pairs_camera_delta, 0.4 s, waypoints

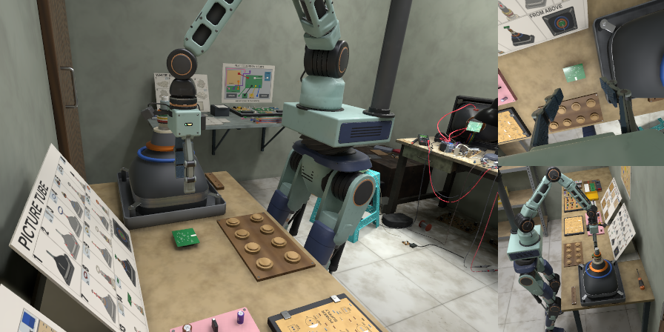R -165 32 810, -6 94 35, -41 -34 84, 88. Base. Camera 480, 6 -94 -34

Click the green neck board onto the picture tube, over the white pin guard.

position x=+1 y=+110 z=+16 rotation rx=-0.5 ry=+0.4 rz=+0.3 | base forward=+0 left=+0 turn_left=+0.0
